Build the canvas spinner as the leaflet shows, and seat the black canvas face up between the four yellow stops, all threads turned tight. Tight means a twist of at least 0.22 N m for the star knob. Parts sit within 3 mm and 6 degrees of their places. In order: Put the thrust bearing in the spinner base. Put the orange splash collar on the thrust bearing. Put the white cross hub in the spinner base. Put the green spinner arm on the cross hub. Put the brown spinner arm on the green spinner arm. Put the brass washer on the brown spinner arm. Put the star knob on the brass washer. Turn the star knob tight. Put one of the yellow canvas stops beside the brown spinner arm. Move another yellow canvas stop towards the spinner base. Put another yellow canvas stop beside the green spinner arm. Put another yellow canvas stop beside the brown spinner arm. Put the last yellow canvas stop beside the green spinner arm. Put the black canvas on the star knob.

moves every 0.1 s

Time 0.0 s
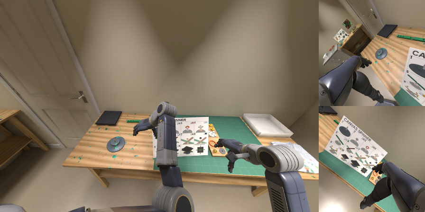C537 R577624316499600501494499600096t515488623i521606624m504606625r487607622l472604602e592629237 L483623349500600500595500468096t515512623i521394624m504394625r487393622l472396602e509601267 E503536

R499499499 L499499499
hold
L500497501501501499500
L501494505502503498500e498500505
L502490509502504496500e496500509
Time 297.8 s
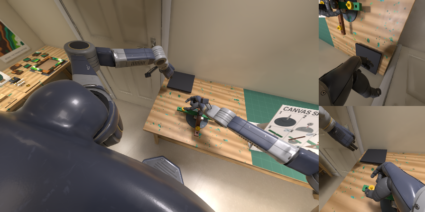C558 R542636338435572523532500595023t515520624i515574625m506543574r490540566l479539560e615581242 L509624399484555582432433531070t515496624i524411625m506410625r490460566l478460560e432558339 E534557

L508515495502514510500
L508515495503514510500
L508516495503514510500e512500505
L508516495502514509500e513501505
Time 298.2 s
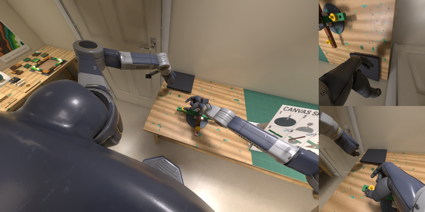C558 R542636338435572523532500595023t515520624i515574625m506543574r490540566l479539560e615581242 L513632398495549587452423541070t515496624i524411625m506410625r490460566l478460560e437559341 E534557

L508515495502514509500e514503505
L507515495503514510500e514502505
L507515495503515510500
L508515496502515510500
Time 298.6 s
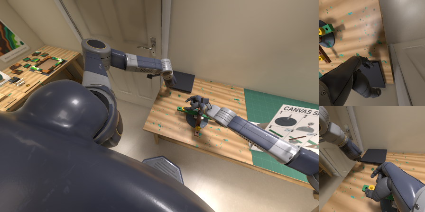C558 R542635338435572523532500595023t515520624i515574625m506543574r490540566l479539560e615581242 L517638396508546588474415546070t515496624i524411625m506410625r490460566l478460560e442559343 E534557

L508515496502514510500
L508516495502514509500
L507515495503514509500
L507514496503513510500
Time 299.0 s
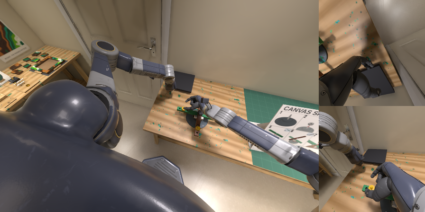C558 R542635338435572523532500595023t515520624i515574625m506543574r490540566l479539560e615581242 L521645395520545587497411546070t515496624i524411625m506410625r490460566l478460560e448561344 E534557

L507513496502513509500
L506512496502511508500
L504509497502509506500
L503505498501505503500
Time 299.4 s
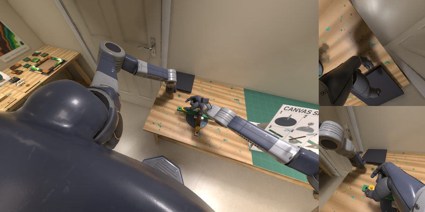C558 R542635338435572523532500595023t515520624i515574625m506543574r490540566l479539560e615581242 L523650394529545585514411543070t515496624i524411625m506410625r490460566l478460560e453562345 E534557

hold
L499499499
L499499499500500500500
hold
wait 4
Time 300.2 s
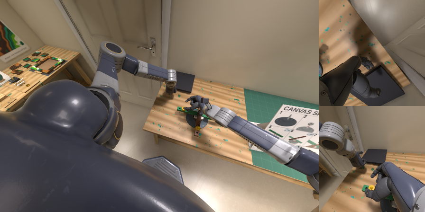C558 R542635338435572523532500595023t515520624i515574625m506543574r490540566l479539560e615581242 L523651394529545584514411543070t515496624i524411625m506410625r490460566l478460560e453563345 E534557

L499499499
Le502498500
hold
hold
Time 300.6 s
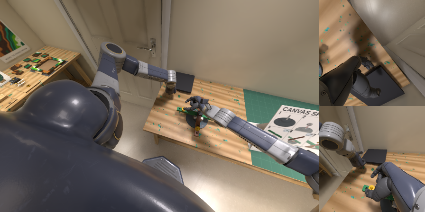C558 R542637338435572523532500595023t515520624i515574625m506543574r490540566l479539560e615581242 L523652394529545585514411543070t515496624i524411625m506410625r490460566l478460560e454563345 E534557

hold
L501507502
L502515505
R500499499 L503513508
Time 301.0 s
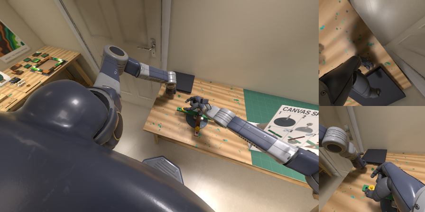C558 R542637338435572523532500595023t515520624i515574625m506543574r490540566l479539560e615582242 L524656396529545584514411543070t515496624i524411625m506410625r490460566l478460560e455566345 E534557

L504505511
L504500512
L504500512
L504500511500500500500
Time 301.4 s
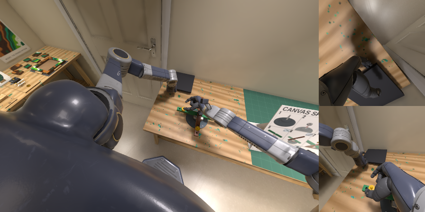C558 R542636338435572523532500595023t515520624i515574625m506543574r490540566l479539560e615581242 L526657402529545584514411543070t515496624i524411625m506411625r490460566l478460560e458568345 E534557

L504500510
L502500506
hold
Lm501498500
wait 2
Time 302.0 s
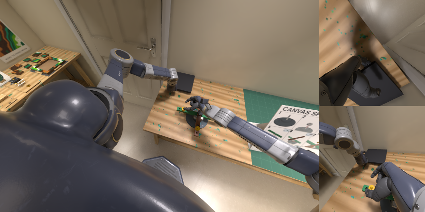C558 R542637338435572523532500595023t515520624i515574625m506543574r490540566l479539560e615581242 L527657404529546584514411543070t515496624i524410625m506412625r490460566l478460560e460569345 E534557

L499499499503500501500t500491500i500501500m500508500
L499498497505501501500t500488500m500512500
L500498496505501500500t500488500m500512500e502496501
L500497496505501500500t500489500m500499500e502496501
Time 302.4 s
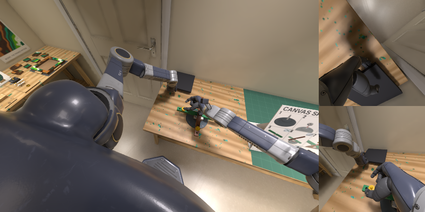C558 R542636338435572523532500595023t515520624i515574625m506543574r490540566l479539560e615581242 L526656403529541587515409538052t515484624i524411625m507422625r490460566l478460560e460568345 E534557

L500497495506501500500t500490500m500495500e503498501
L499497496506500500500t500500499i500503500m500503499e501500500
L499498496505500500500t501491498i499509500m500513498r500500498l501500498
L499499496505501500500t502478493i499516499m499520495r500500497
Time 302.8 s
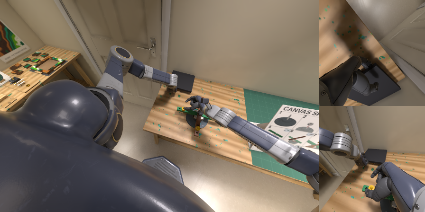C558 R542636338435572523532500595023t515520624i515574625m506543574r490540566l479539560e615581242 L526655402530533589516406530039t515476623i523417625m507426624r490460565l479460559e460567345 E534557

L499499496505501500500t503468489i499519498m499519494r500500497l501500497
L499498496505500500500t502476491m499512496r500500497
L500498496505500501500t502483494i499513498m500516497r500500497l500500498
L500498496505501501500t500492498i500506499m500515497r500500497l500500498
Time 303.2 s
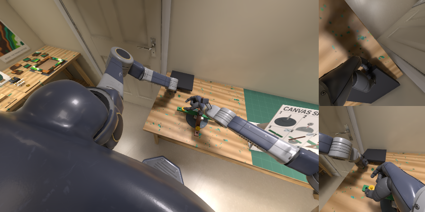C558 R542636338435572523532500595023t515520624i515574625m506543574r490540566l479539560e615581242 L526654401531527591517404522011t517459620i523433624m506435624r490460561l479460556e459568345 E534557

L500498497505501500500t500494499m500513498r500500497l500500498
L499499497506500500500t499497500i500499501m499509498r500499497l500499498
L499499497506500500500t498500500i500496501m500506498l500499498
L500498497505500500500t498502501i501493502m500504499r500499498l500499498
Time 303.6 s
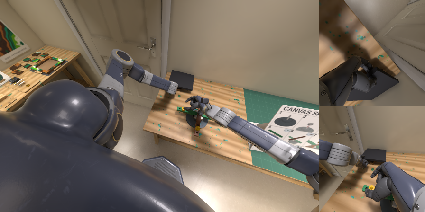C558 R542636338435572523532500595023t515520624i515574625m506543574r490540566l479539560e615581242 L526654400531519593517403514015t517464622i523432625m506437624r490459558l478459553e459570345 E534557

L499498498503500500500t498503501i501496501m500502500r500499498l500499498
Lt499501501i501500500m500503500r500499499
Lt499501501i500501500r500499501l500500501
Lr500500502l501501502
Lt500496501r500500503l501501503
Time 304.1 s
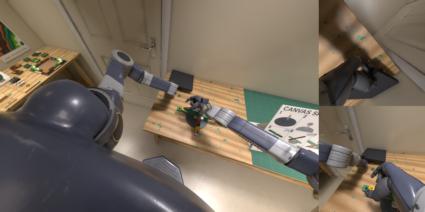C558 R542636338435572523532500595023t515520624i515574625m506543574r490540566l479539560e615581242 L526653400531518593517402513019t515468624i524430625m506438625r490458558l478459553e459571344 E534557

Lt504474492
Lt505469488
Lt504472487m500505499
Lt502481490m499513496
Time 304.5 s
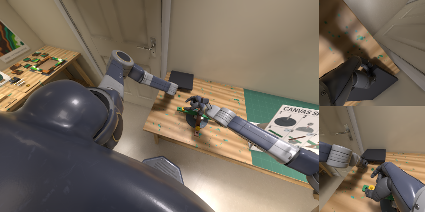C558 R542636338435572523532500595023t515520624i515574625m506543574r490540566l479539560e615581242 L526654400531518593517402513011t518454622i524427626m507430627r490458560l479460555e459571344 E534557

L500499499t501484491
Lt501485492
Lt501486493
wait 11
L500498499500500499500
L500496500499500497500
L499493500498499496500
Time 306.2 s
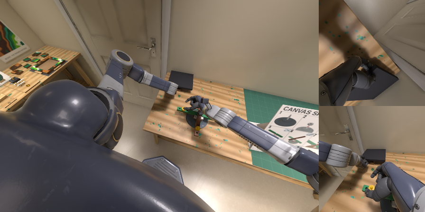C558 R542636338435572523532500595023t515520624i515574625m506543574r490540566l479539560e615581242 L526653400532518593516402514011t517454621i524427626m506430628r490458560l479460555e458570344 E534557

L498491500497498496500
L499491500496499496500
L499491501497499495500
L499492501497499495500
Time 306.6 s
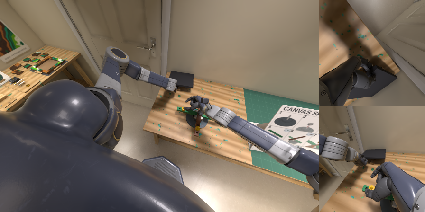C558 R542636338435572523532500595023t515520624i515574625m506543574r490540566l479539560e615581242 L526650400531522593510402519011t517455622i524427626m506430628r490458560l479460555e455567345 E534557

L499492500497499495500
L499491500497498495500
L499491501497498496500
L500492501497499496500
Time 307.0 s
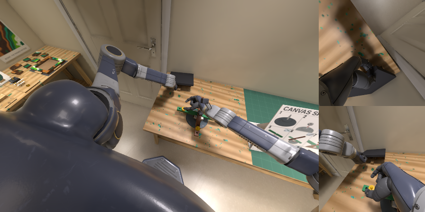C558 R542636338435572523532500595023t515520624i515574625m506543574r490540566l479539560e615581242 L525647401531525592503403525012t517455622i524428626m506430628r490458560l479460555e452565345 E534557

L499492501497499495500
L499492500497499495500
hold
L500498499
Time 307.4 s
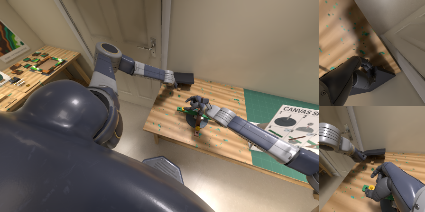C558 R542636338435572523532500595023t515520624i515574625m506543574r490540566l479539560e615581242 L525645401531527591497405530012t517456622i524428626m506430628r490458560l479460555e450563344 E534557

hold
hold
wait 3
L499498495
L498499491e500499500
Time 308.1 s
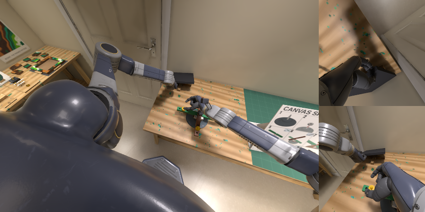C558 R542636338435572523532500595023t515520624i515574625m506543574r490540566l479539560e615581242 L525645400531527591497405530012t517456622i524428626m506430628r490458560l479460555e449563344 E534557

L496499490
L496499490502499499500
L496500491504499499500
L498500492505500498500
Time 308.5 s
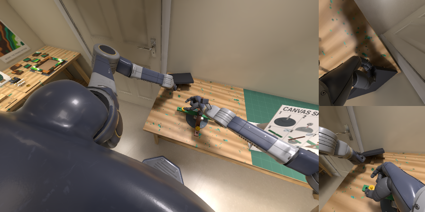C558 R542636338435572523532500595023t515520624i515574625m506543574r490540566l479539560e615581242 L523645397531524592496404526012t517456622i524428626m506430628r490458560l479460555e447564344 E534557

L498500493506500498500
L498499493506500498500
L499500493506500498500
L498500494505500498500
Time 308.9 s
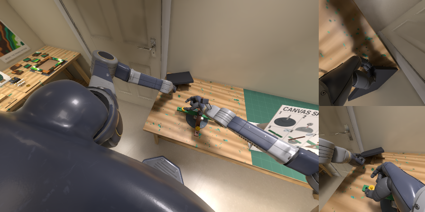C558 R542636338435572523532500595023t515520624i515574625m506543574r490540566l479539560e615581242 L522645394531516594494402518012t517456622i524427626m506430628r490458560l479460555e444569342 E534557

L499499495503500498500
hold
hold
hold
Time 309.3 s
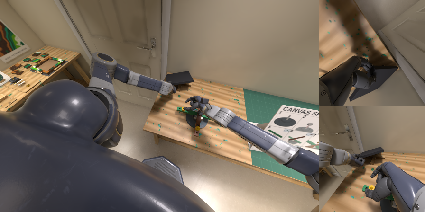C558 R542636338435572523532500595023t515520624i515574625m506543574r490540566l479539560e615581242 L522645394532514594493402517012t517456622i524427626m506430628r490458560l479460555e443571341 E534557

hold
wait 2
L500499498503500501500
L500499498506500503500
L500499497507501503500
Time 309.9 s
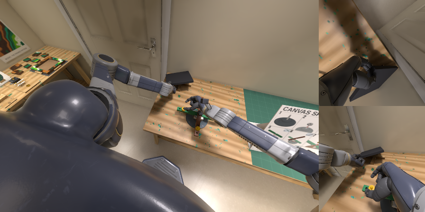C558 R542636338435572523532500595023t515520624i515574625m506543574r490540566l479539560e615581242 L522645393531511594495401513012t518456622i524427626m506430628r490458560l479460555e444572341 E534557

L500498497507501503500
L500499497507500503500
L500499497507500503500
L499499498507500503500
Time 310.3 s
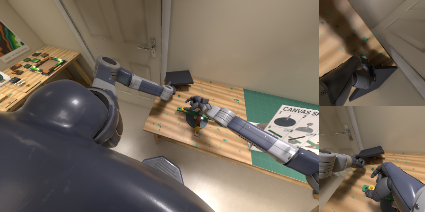C558 R542636338435572523532500595023t515520624i515574625m506543574r490540566l479539560e615581242 L522645393532503595500400503012t518456622i524427626m506430627r490458560l479460555e445575341 E534557

L500499498507501502500
L500498497507501502500
L500498496506501503500
L500499494506502503500
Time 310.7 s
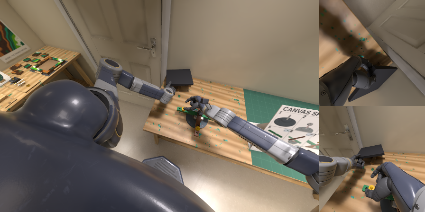C558 R542636338435572523532500595023t515520624i515574625m506543574r490540566l479539560e615581242 L522644392533496594505400494012t518456622i524427626m506430627r490458560l479460555e447577341 E534557

L500499494507503502500
L500498495507503502500
L499498495506502502500
L500498494506502502500
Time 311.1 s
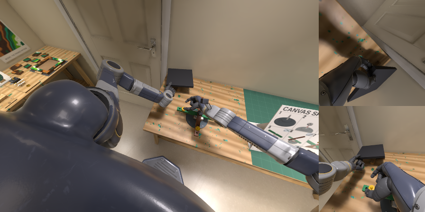C558 R542636338435572523532500595023t515520624i515574625m506543574r490540566l479539560e615581242 L522644390537488592508402484012t518456622i524427626m506431627r490458560l479460555e447579341 E534557

L500499494506502502500
L500499496504502501500
hold
hold
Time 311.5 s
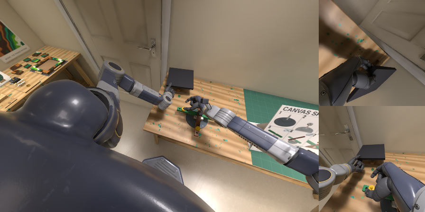C558 R542636338435572523532500595023t515520624i515574625m506543574r490540566l479539560e615581242 L523644389540484590510403479012t518456622i524427626m506431627r490458560l479460555e448580340 E534557

hold
hold
hold
hold
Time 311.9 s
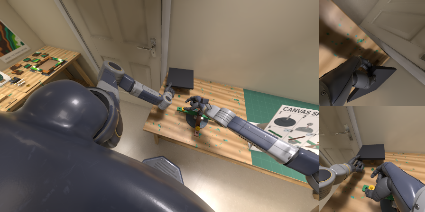C558 R542636338435572523532500595023t515520624i515574625m506543574r490540566l479539560e615581242 L523643389540484590510403479012t518456622i524427626m506431627r490458560l479460555e448580340 E534557

R500491499 L501491496
R500482499 L502483490
R500472498 L506480477500501500500
R500464498e507469505 L510480464500502500500e506495503
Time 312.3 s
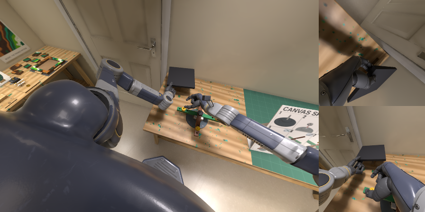C558 R542629338435572523532500595023t515520624i515574625m506543574r490540566l479539560e616576242 L524638384541485590510403479012t518456622i524427626m506431627r490458560l479460555e447577341 E534557

R499457498e506460506 L513484455501503499500
R499454498e504456505 L514488450501503499500
R499457499 L514490448500503499500
R499463499 L514490449501503499500
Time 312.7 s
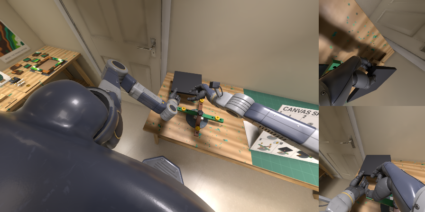C558 R542610338435572523533500595023t515520624i515574625m506543574r490540566l479539560e618559244 L530632363545485588508402480012t518456622i524427626m506431627r490458560l479460555e453580342 E534557

R499471499 L514491449501503499500
R500481498 L514491448500503499500
R500490498e499489500 L514490448500503500500
R500497499 L514491449501503500500
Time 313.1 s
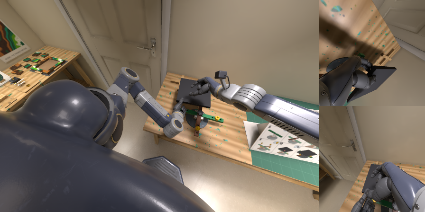C558 R542601338435572523532500595023t515520624i515574625m506543574r490540566l479539560e618551243 L536628340549486586507402480012t518456622i524427626m506431627r490458560l479460555e465588339 E534557

L514493449501503499500
L513497451501503499500
L511507457501502499500
L509517466500502499500
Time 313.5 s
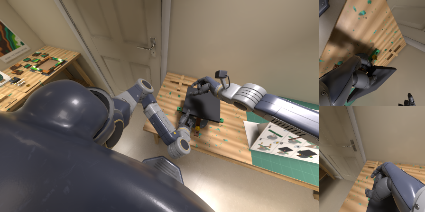C558 R542601338435572523532500595023t515520624i515574625m506543574r490540566l479539560e618550244 L542628319553485584506402479012t518456622i524427626m506431627r490458560l479460555e480599331 E534557

L505520480
L501518492
L499510499
L499503500
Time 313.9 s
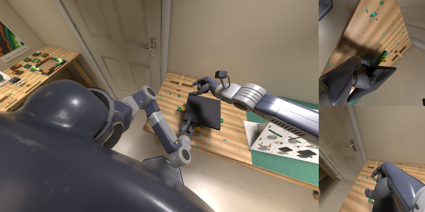C558 R542601338435572523532500595023t515520624i515574625m506543574r490540566l479539560e618550244 L543635314553486583506402479012t518456622i524427626m506431627r490458560l479460555e483603327 E534557

hold
hold
hold
hold
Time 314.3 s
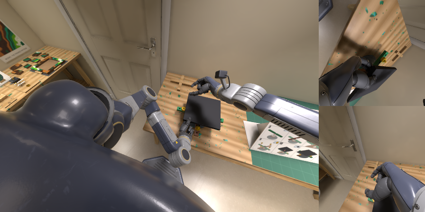C558 R542601338435572523532500595023t515520624i515574625m506543574r490540566l479539560e618550244 L543635314554486583506402479012t518456622i524427626m506431627r490458560l479460555e483603327 E534557

hold
hold
hold
hold
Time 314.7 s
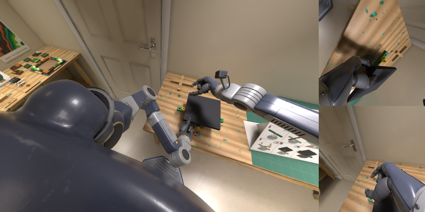C558 R542601338435572523532500595023t515520624i515574625m506543574r490540566l479539560e618550244 L543635314554486583506402480012t518456622i524427626m506431627r490458560l479460555e483603327 E534557

R498500499
hold
hold
hold
R499499499 L499504501501501499500
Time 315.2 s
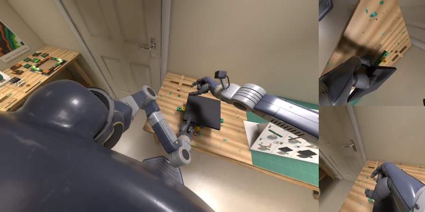C558 R542601338435572523532500595023t515520624i515574625m506543574r490540566l479539560e618551244 L543635314554486583506402480012t518456622i524427626m506431627r490458560l479460555e483603327 E534557

L499510502
L499512502
L499511501501500500500
L499508500
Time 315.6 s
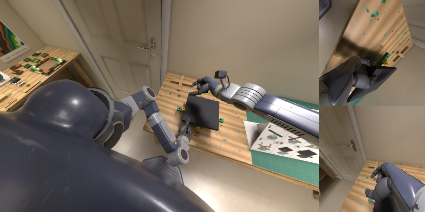C558 R542601338435572523532500595023t515520624i515574625m506543574r490540566l479539560e618551244 L543640315554485583505403478012t518456622i524427626m506431627r490458560l479460555e482604327 E534557

L499506499
L499503499
hold
hold
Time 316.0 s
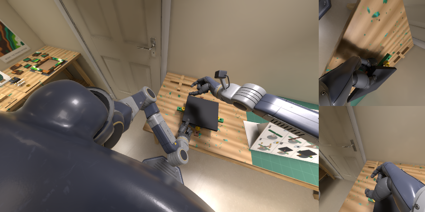C558 R542601338435572523532500595023t515520624i515574625m506543574r490540566l479539560e618551244 L543642315554485583506403478012t518456622i524427626m506431627r490458560l479460555e482604326 E534557

hold
hold
L499504499
L499507499500500499500
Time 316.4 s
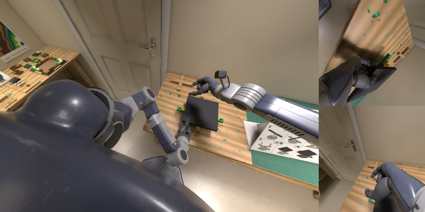C558 R542601338435572523532500595023t515520624i515574625m506543574r490540566l479539560e618551244 L543643315554485583506403478012t518456622i524427626m506431627r490458560l479460555e482604326 E534557

L500505499
hold
hold
hold
hold
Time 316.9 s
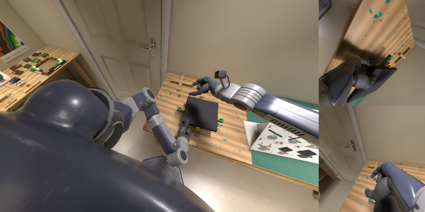C558 R542601338435572523532500595023t515520624i515574625m506543574r490540566l479539560e618551244 L543644315554485583505402479012t518456622i524427626m506431627r490458560l479460555e482605326 E534557

Lt495520503i501485500m501488501
Lt496523502i500484500
Lt497524502i500484500m502488501
Lt496523499i499493499m499490499
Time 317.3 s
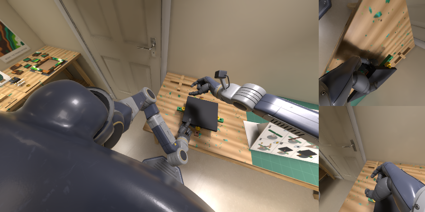C558 R542601338435572523532500595023t515520624i515574625m506543574r490540566l479539560e618551244 L543644315554485583505402478049t514478624i524410626m508419628r490458560l479460555e482605326 E534557

Lt497510500i498499500m498491498
Lt498502500i498502500m497494498
Lt500495500m498497498
Li499502500
